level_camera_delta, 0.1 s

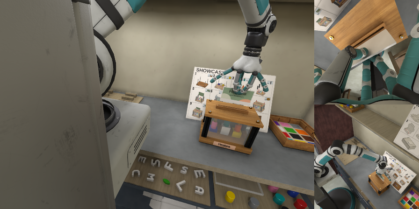R 368 221 596, -1 100 0, -32 0 -95, 1, tips 0 -7 146, 112 -36 129, 6 7 147, -6 7 147, -113 -36 129. Base. Camera 486, 3 46 89, 100 -6 0

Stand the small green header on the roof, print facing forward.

R499502500500500501513t500523483i499500499m485481483r514481483l500500500
